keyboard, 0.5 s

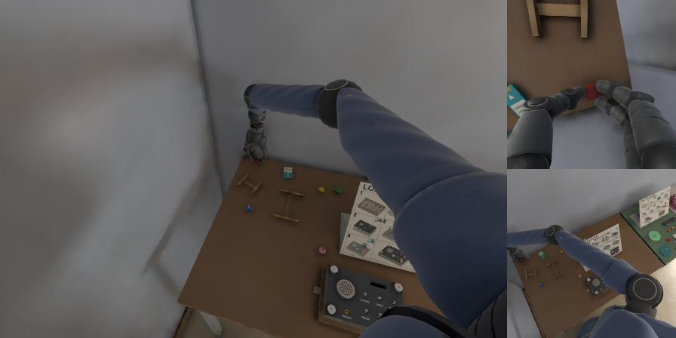R 12 876 872, -1 100 0, -79 0 62, 16, tips 0 -22 176, 15 17 178, -15 16 177. Base. Camera 922, 0 74 67, 100 0 0

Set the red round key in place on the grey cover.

> d14 r27 s24 q2 x14
